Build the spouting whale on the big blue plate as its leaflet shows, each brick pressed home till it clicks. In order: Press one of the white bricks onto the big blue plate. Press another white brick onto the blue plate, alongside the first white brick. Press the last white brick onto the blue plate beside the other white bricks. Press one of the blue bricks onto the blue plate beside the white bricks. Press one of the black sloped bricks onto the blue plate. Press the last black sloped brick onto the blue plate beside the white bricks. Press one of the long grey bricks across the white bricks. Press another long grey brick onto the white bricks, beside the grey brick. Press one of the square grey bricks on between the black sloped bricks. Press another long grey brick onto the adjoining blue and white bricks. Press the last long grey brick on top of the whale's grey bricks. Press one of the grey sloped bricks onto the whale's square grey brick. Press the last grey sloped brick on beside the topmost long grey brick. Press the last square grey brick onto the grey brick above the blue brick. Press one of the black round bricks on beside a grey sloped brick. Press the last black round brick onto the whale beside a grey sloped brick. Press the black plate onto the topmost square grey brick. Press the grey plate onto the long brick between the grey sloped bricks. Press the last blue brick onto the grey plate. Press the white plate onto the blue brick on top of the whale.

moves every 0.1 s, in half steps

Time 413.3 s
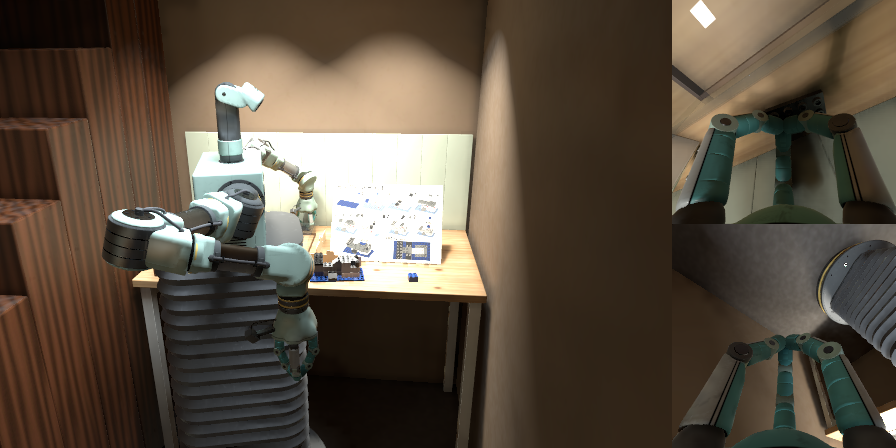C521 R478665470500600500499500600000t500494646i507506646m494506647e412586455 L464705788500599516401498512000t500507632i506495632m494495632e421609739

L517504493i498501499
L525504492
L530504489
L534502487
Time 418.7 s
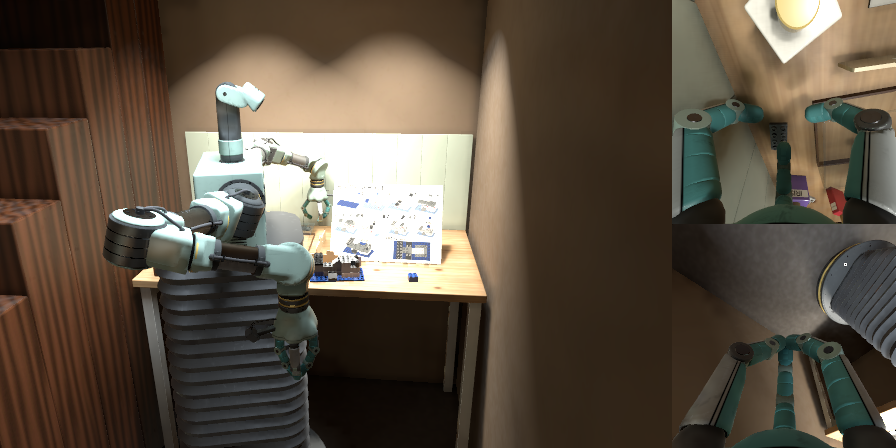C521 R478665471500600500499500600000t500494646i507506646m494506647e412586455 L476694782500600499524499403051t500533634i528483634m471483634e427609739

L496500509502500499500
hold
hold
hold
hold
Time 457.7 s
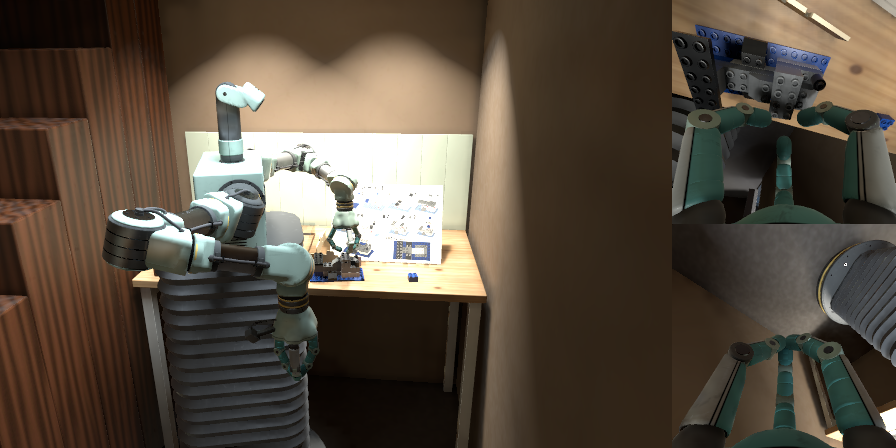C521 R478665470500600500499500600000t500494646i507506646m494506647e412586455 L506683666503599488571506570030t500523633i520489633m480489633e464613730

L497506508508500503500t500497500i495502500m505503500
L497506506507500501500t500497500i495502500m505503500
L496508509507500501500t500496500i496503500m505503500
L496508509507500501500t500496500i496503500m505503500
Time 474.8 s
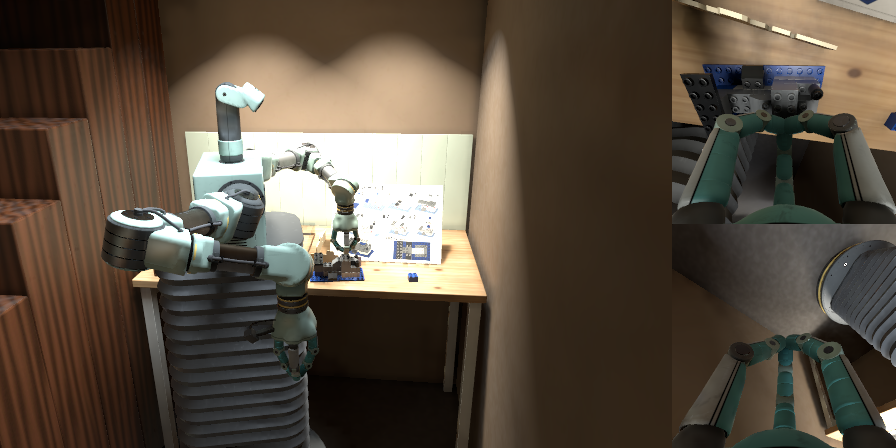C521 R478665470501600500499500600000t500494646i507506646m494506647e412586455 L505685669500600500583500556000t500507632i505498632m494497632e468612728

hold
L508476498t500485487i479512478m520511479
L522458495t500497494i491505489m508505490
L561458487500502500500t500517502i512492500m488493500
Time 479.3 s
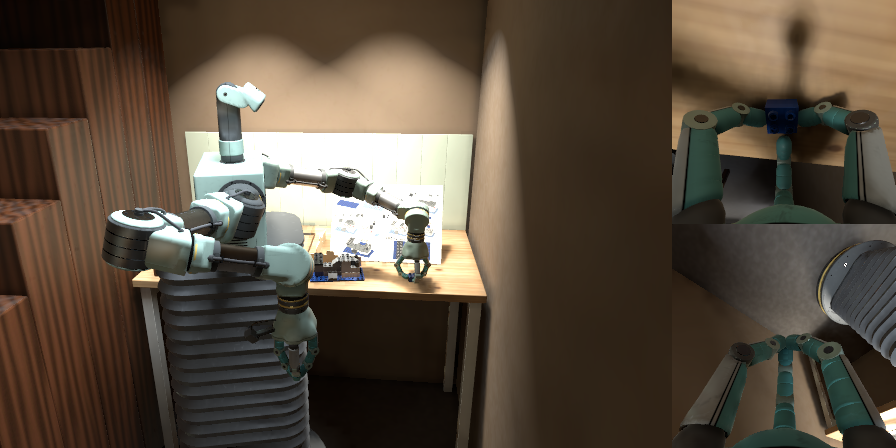C521 R478665470500600500499500600000t500495647i507506646m494506647e411586455 L564706656499600499584501554031t500524633i522485633m482489631e504626687

L496496502
Rt500503498 L496490502
L496484502
L498476501
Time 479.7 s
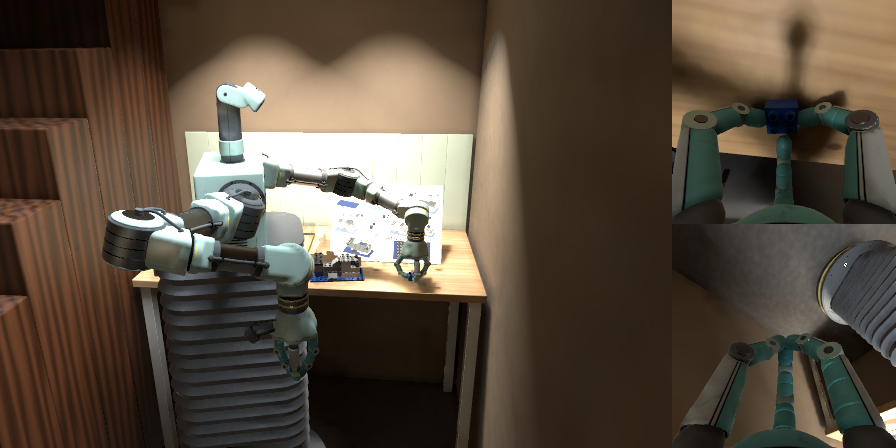C521 R478665470500600500499500600000t500494647i507506646m494506647e411586455 L564705656499600499584501554031t500523633i522485633m482490630e504625687

L498470501
L498466501
L496472502
L496482502
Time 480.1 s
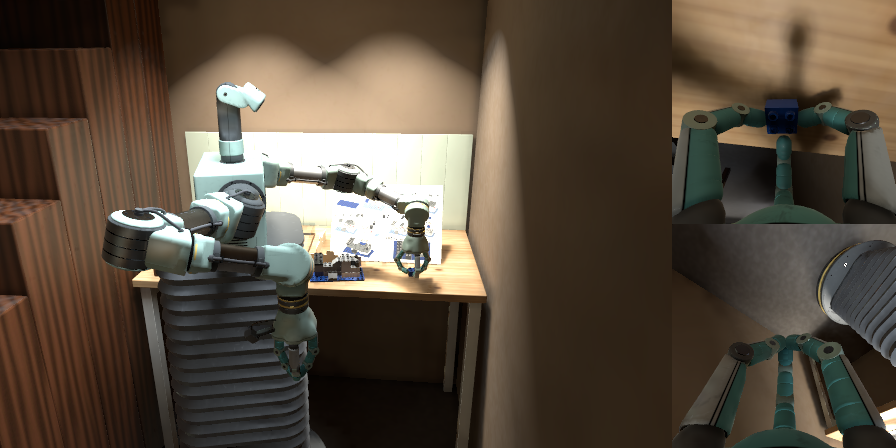C521 R478665470500600500499500600000t500494646i507506646m494506647e411586455 L564700656500600499584501554031t500523633i522485633m482490630e504622688

hold
hold
hold
L490472503
L476448506
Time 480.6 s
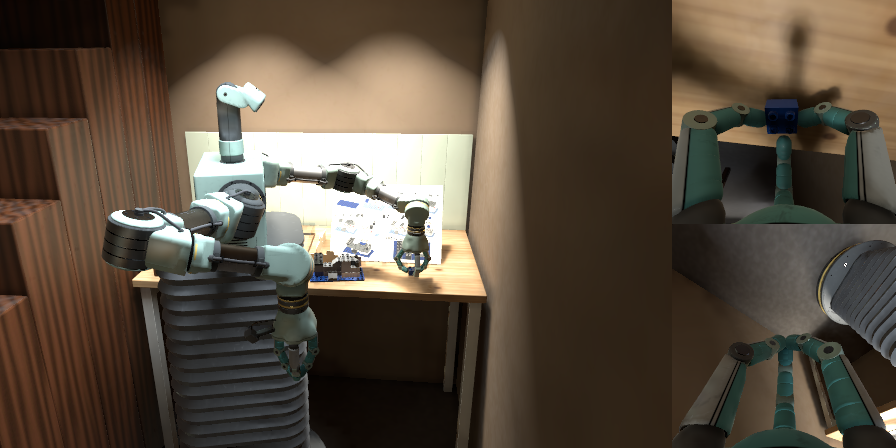C521 R478665470500600500499500600000t500494646i507506646m494506647e411586455 L564700656499600499584501554031t500523633i522485633m482490630e504621689

L440432511
L403434517
L371444524
L356450527500500500500
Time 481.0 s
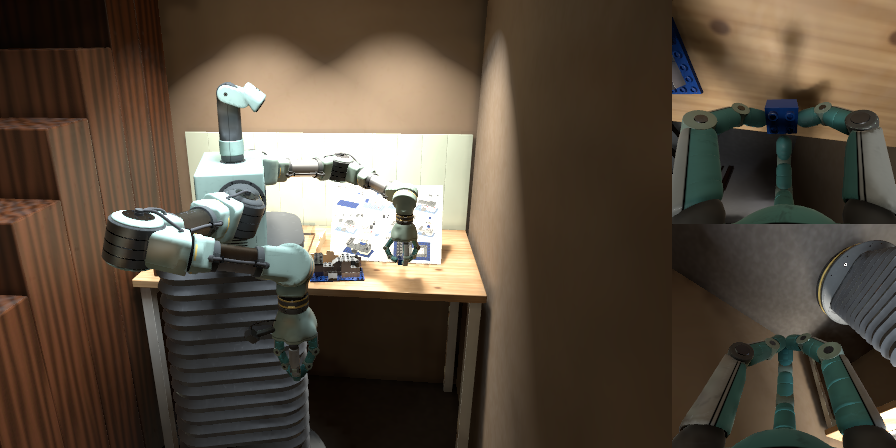C521 R478665470500600500499500600000t500494646i507506646m494506647e411586455 L552689658500600500584500554031t500523633i522485633m482490630e498615701

L349456526500500500500
Rt500504498 L349458526
L349460526
L352460527
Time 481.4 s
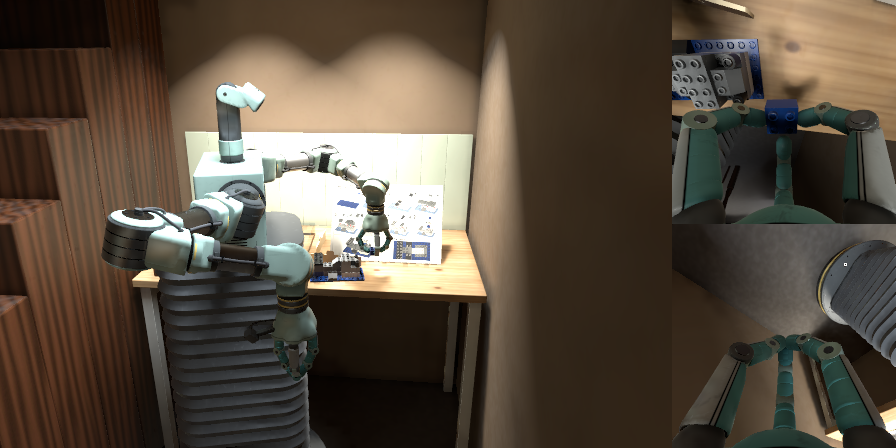C521 R478665470501600500499500600000t500494646i507506646m494506647e411586455 L528682662501600500584499554031t500523633i522485633m482490630e484611717

L364464525500498500500
L384472520
L417494514
L450514508
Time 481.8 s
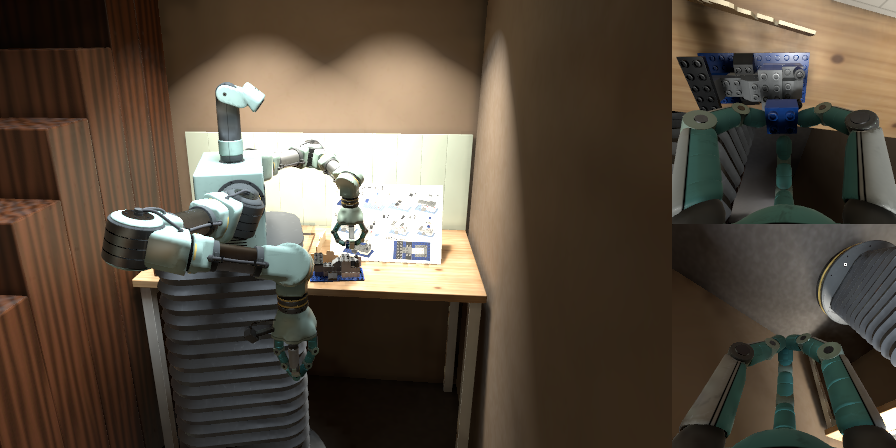C521 R478665470501600500499500600000t500494646i507506646m494506647e412586455 L508678666502600500584499555031t500523633i522485633m482490630e472609726

L476520506
L490516503
L496506502
hold
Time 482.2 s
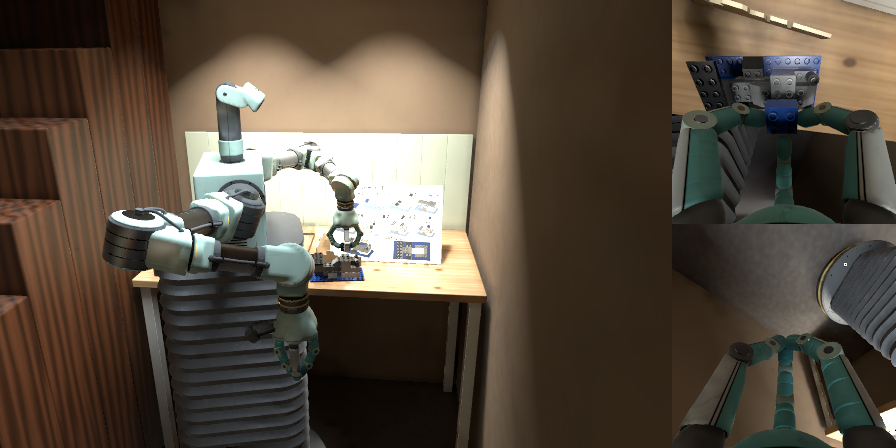C521 R478665470500600500499500600000t500494646i507506646m494506647e412586455 L505681666501600500584499555031t500523633i522485633m482490630e470610726

hold
hold
hold
hold
Lt500495498i497506498
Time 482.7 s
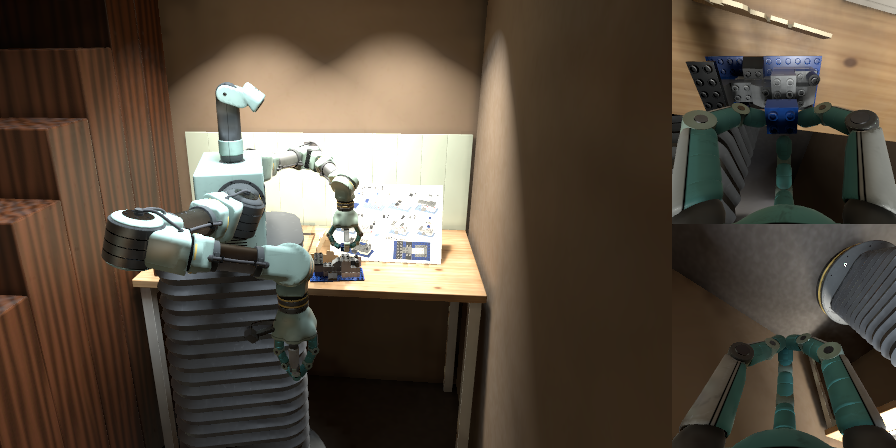C521 R478665470500600500499500600000t500494646i507506646m494506647e412586455 L505681666501600500584499555031t500523633i522485633m482490630e470611726

hold
hold
L499504503500502500500
L502508504
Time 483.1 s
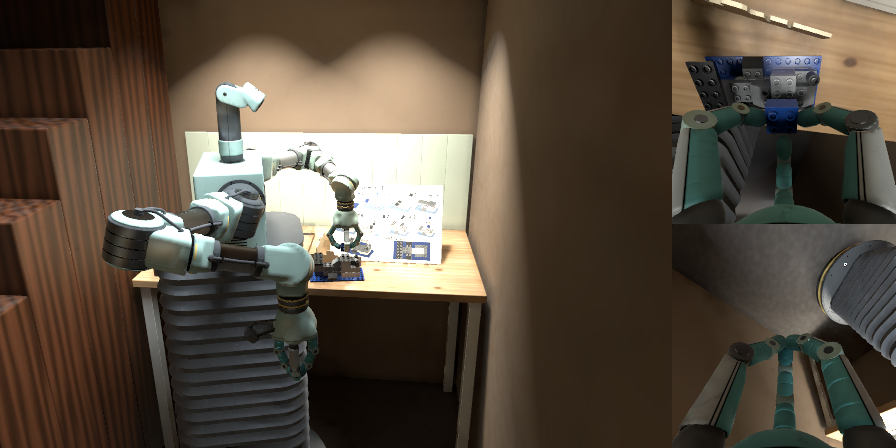C521 R478665470500600500499500600000t500494646i507506646m494506647e412586455 L505681666501600500584500554031t500523633i523485633m482490630e470611726

L502516504
L499520503
L499522503
L498522501
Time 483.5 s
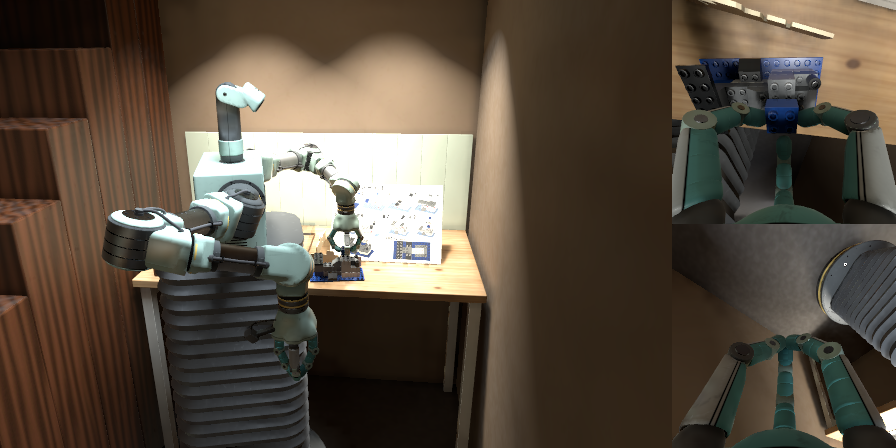C521 R478665470500600500499500600000t500494646i507506646m494506647e412586455 L506685667500600500584500554031t500523633i523485633m482490630e470612726

L498518501e504504498
L498514501
L498508501
L498506501
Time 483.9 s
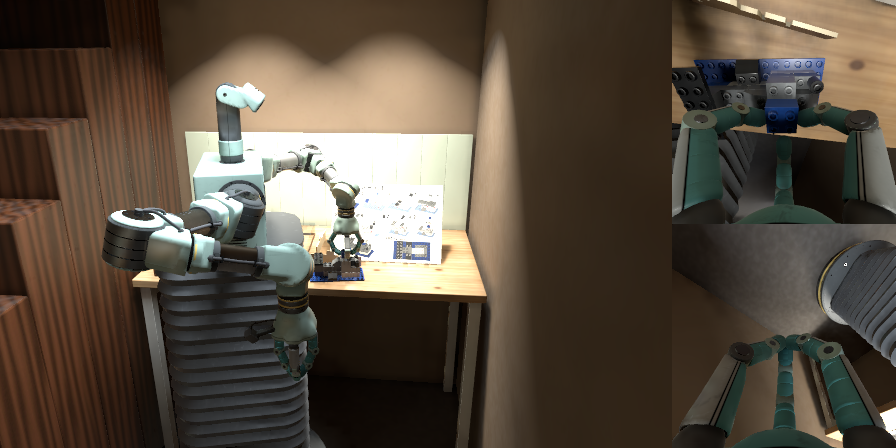C521 R478665470501600500499500600000t500494646i507506646m494506647e412587455 L506687667500600500584500554031t500523633i523485633m482490630e471613726

L498504501
L501502502
L499500503
L497500504
L495500503
L492500502
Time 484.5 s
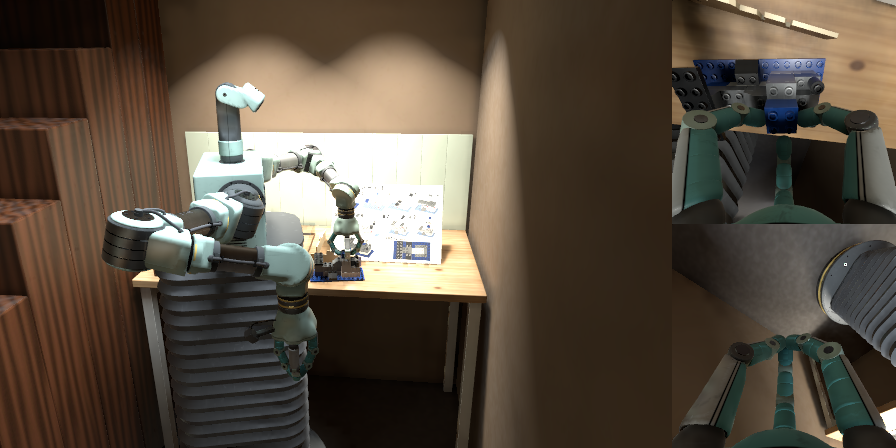C521 R478665470500600500499500600000t500494646i507506646m494506647e412587455 L506688667501600500584499554031t500523633i523485633m482490630e471613726

L493500499
L496500497
Rm505496497 L501500497
hold
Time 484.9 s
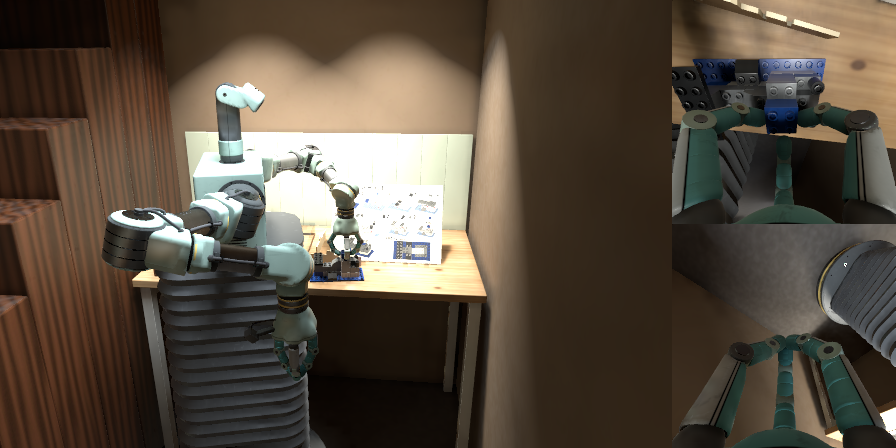C521 R478665470500600500499500600000t500494646i507506646m494506647e412587455 L506688667501600500584499554031t500523633i523485633m482490630e471613726

L501500502
L499500503
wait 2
Lt500498499i498503499
L497498504t500501500i499500500
L496496502t500502500i501499500m499499500
L498494501t500503500i503499500m497498500
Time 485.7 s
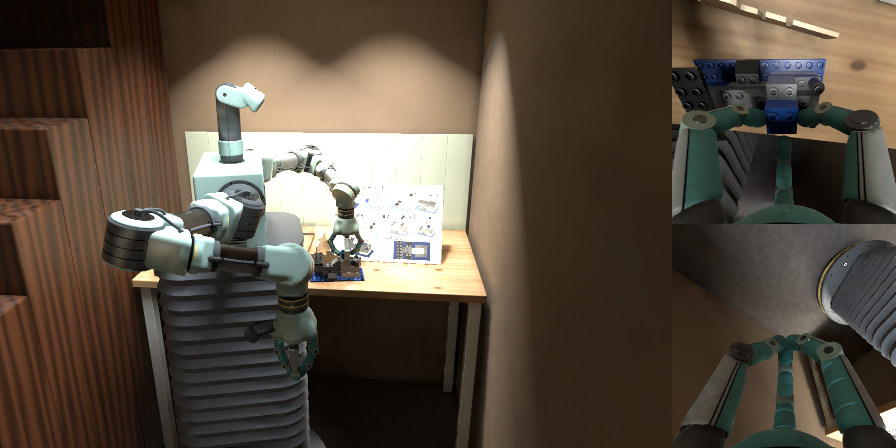C521 R478665470500600500499500600000t500494646i507506646m494506647e412587455 L506688667500600500584500554032t500524633i523484633m482490630e471613726

L498486501t500504500i504498500m496498500
L498478501t500504500i504499500m495498500
L498470501t500503500i501501500m496498501
L496468502i499502500m497498502
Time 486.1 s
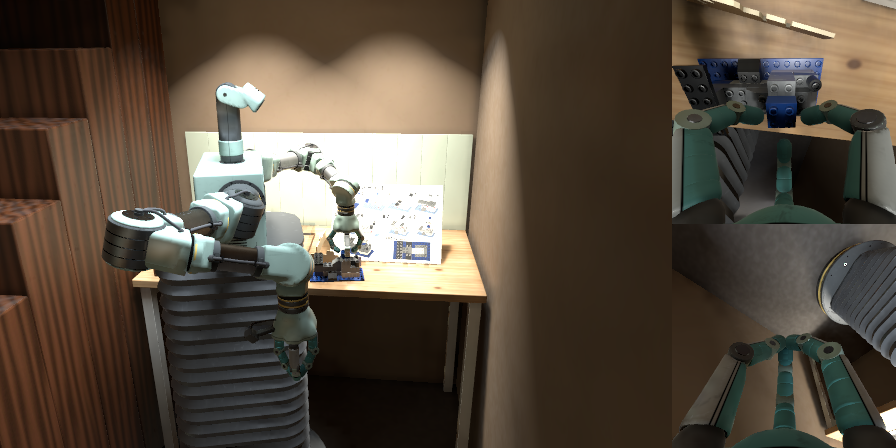C521 R478665470500600500499500600000t500494646i507506646m494506647e412587455 L506685667501600500584500554042t500529633i527483633m477487631e471612726

L498474501m498498502
Lm498499501
hold
hold
hold
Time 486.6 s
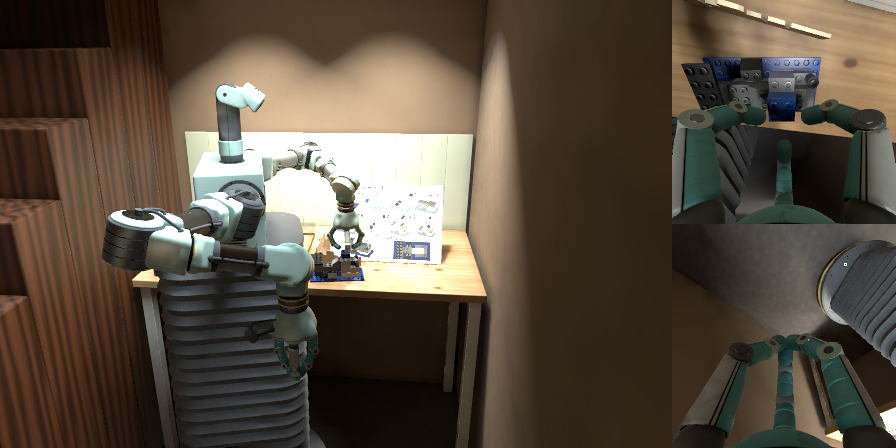C521 R478665470500600500499500600000t500494646i507506646m494506647e412587455 L506682667501600500584500554042t500529633i525485633m475486632e471610726

L497498504t500494499i496503499m504502500
hold
L497498506t500495500i496503500m504502500
Lt500497500i496503500m504502500
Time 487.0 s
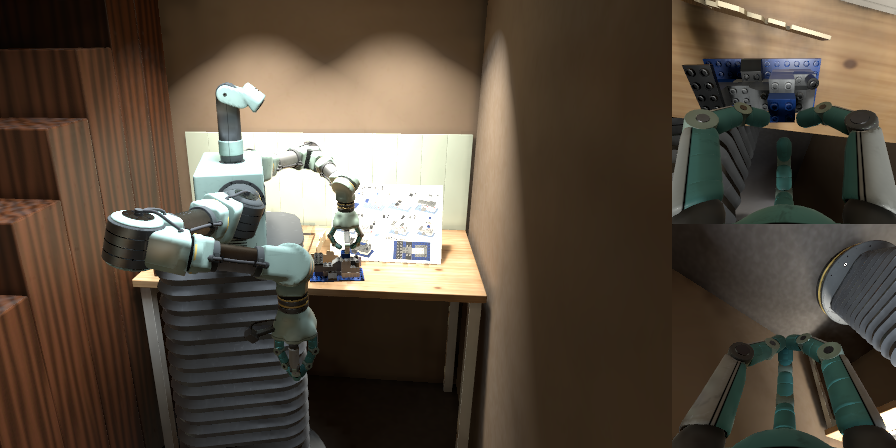C521 R478665470500600500499500600000t500494646i507506646m494506647e412587455 L506682667501600500584500554032t500523632i521488633m479488632e470610727

L497498506i496502500m504502500
L497500506t500498500i496503500m504502500
L497500506t500497500i496502500m504502500
Rm504497497 L497500506t500497500i496502500m504502500
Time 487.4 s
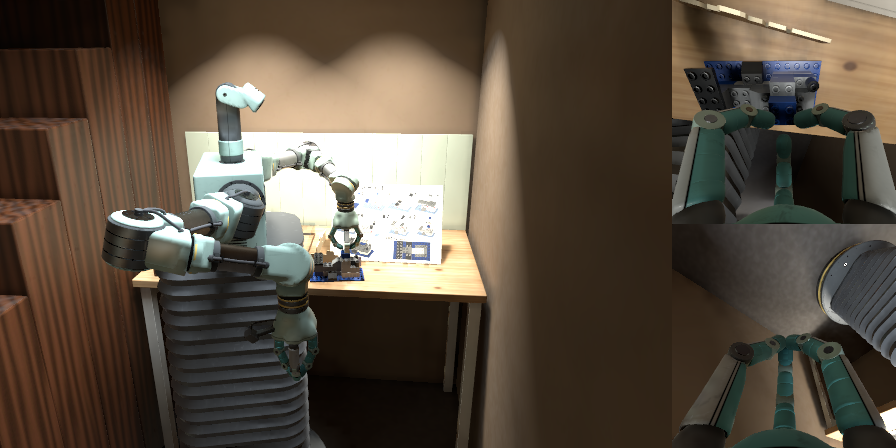C521 R478665470500600500499500600000t500494646i507506646m494506647e412587455 L506682668501600500584500554023t500520633i517490633m483490632e469610727

Lt500496500i496502500m504503500
Rm504497498 L496498505t500496500i496503500m504503500
L496498505t500496500i496503500m504503500
L497498506t500496500i496503500m504502500
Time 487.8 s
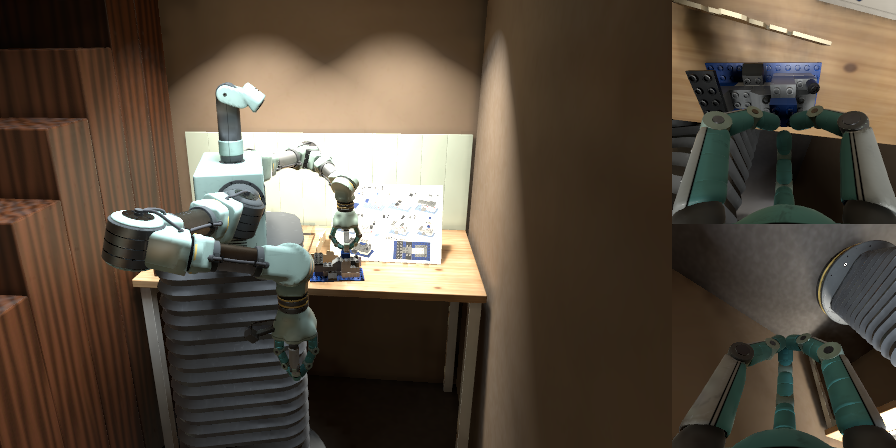C521 R478665470500600500499500600000t500494646i507506646m494506647e412587455 L505682669500600500584500554012t500515633i512494633m488493633e469610727

L497498506t500496500i495502500m504502500
L497500506t500496500i495502500m504502500
L496506505t500495500i495502500m504502500
L497512504t500495500i496503500m505502500
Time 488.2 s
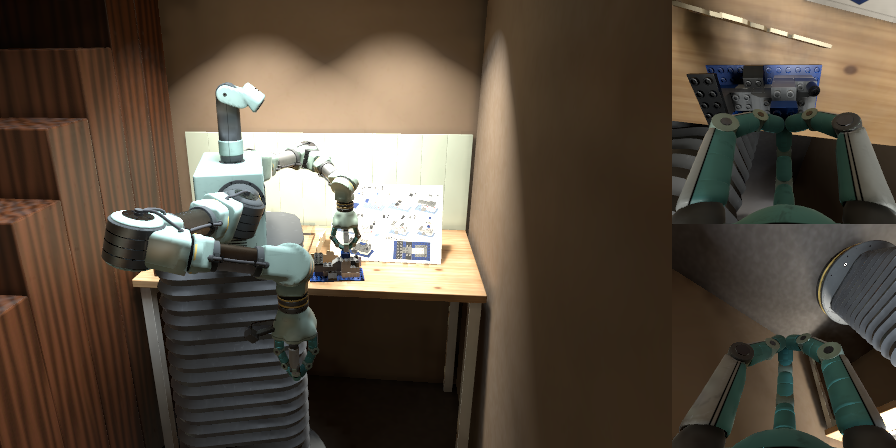C521 R478665470500600500499500600000t500494646i507506646m494506647e412587455 L505683669501600500584500554003t500511633i507496633m492495633e468610728

L498518501t500495500i496502500m505503500
L498522501t500495499i497502499
L498526501t500495497i493504495m507504495
L496528502t500488491i484509486m516509486
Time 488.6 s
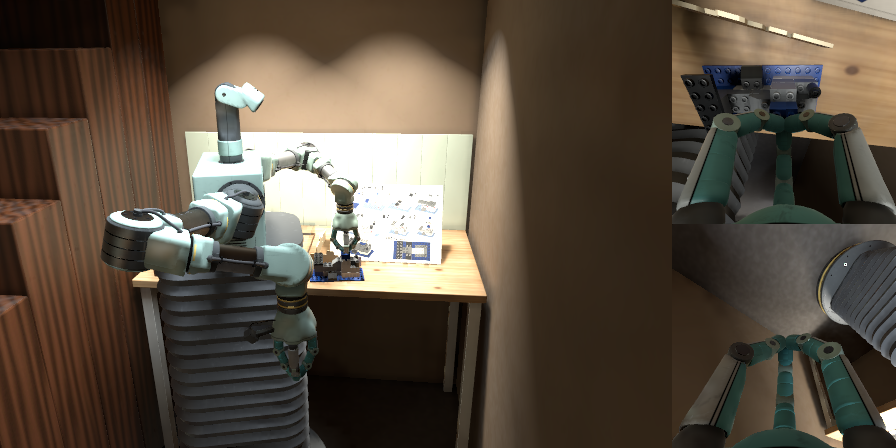C521 R478665470501600500499500600000t500494646i507506646m494506647e412587455 L505684669501600500584499554000t500508633i507497633m494496633e468612728

L497530504t500483485i477513477m522513477
L497530504t500483486i477513477m522513477
Li477513478m522513478
Li477513479m522513479
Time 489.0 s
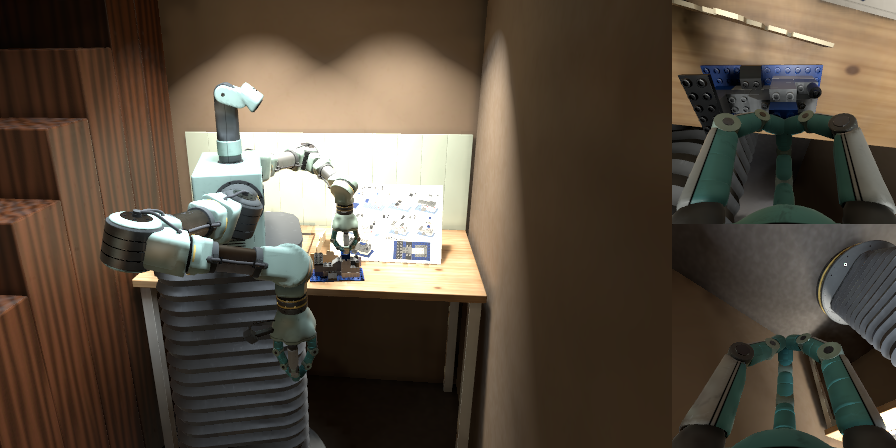C521 R478665470501600500499500600000t500494646i507506646m494506647e412587455 L505685669501600500584499554000t500506631i506497631m495497631e468612728

L496516505
L496504505
L496484505
L496468505
L496466502i477512477
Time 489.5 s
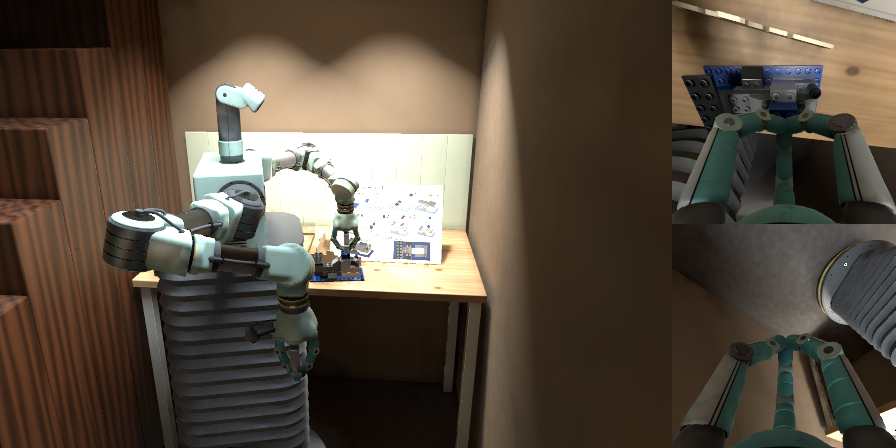C521 R478665470500600500499500600000t500494646i507506646m494506647e412587455 L505684670500600500584500554000t500507632i505498632m495498632e468611728

L496474500500502500500i477512477m522512477
hold
hold
hold
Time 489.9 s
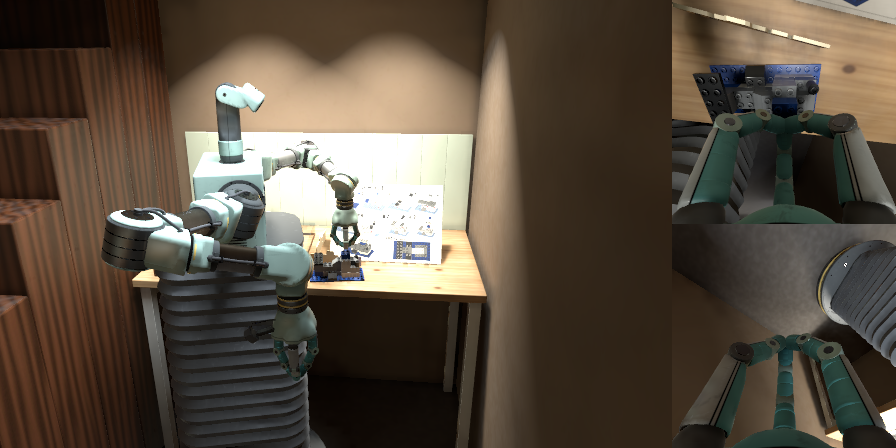C521 R478665470501600500499500600000t500494646i507506646m494506647e411587455 L505681669500600500585500553000t500507632i505498632m495498632e468610728

hold
Lt500484487i478511479m521511479
L494498505t500487490i481509483m518509483
L474496525t500497494i490504490m509504490
